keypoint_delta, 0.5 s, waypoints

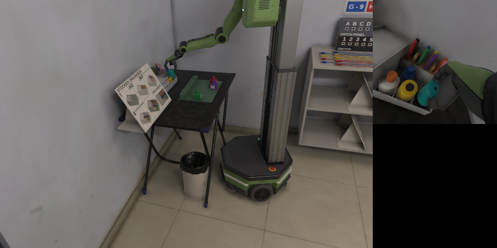R -168 824 2106, -6 100 4, -89 -7 46, 43, tips 15 18 124, 24 75 125, 6 75 125, -11 44 55. Base. Camera 1628, -3 53 85, 100 6 0

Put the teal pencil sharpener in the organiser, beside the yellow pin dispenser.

R504510501483499510509500495t503522495i499488498m499490498r500500500 B500500500
